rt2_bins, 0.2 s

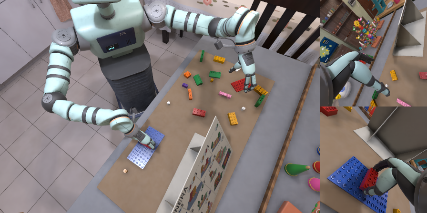R 642 -39 54, -2 1 -100, 84 54 -1, 57, tips 7 7 104, 17 75 105, 4 77 105. L 615 377 284, 0 0 -100, -100 -8 0, 81, tips 13 10 103, 18 -89 104, 3 -90 105. Base. Camera 859 -6 819, -43 11 -90, 36 93 -6

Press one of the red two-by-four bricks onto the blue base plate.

0 126 130 124 131 127 123 123 128 128 128 128 128 128 128 128 128 128 128 128 128 128 128 0 128 128 128 128 128 128 128 128 128 128 128 128
